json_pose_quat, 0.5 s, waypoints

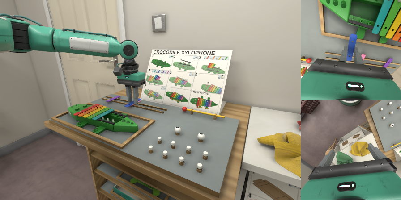R 576 -153 282, 0 0 -100, 10 100 0, 110. L 560 440 84, 1 0 -100, -30 95 0, 21. Base. Camera 197 -109 336, 60 72 -36, 76 -65 -4
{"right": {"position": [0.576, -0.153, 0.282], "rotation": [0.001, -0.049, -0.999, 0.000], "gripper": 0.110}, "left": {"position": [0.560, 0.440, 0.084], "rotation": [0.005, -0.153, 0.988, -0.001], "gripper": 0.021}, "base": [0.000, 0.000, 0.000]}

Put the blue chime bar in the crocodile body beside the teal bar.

{"right": {"position": [0.577, -0.154, 0.281]}, "left": {"position": [0.455, 0.445, 0.082], "rotation": [0.001, -0.148, 0.989, 0.002], "gripper": 0.000}}
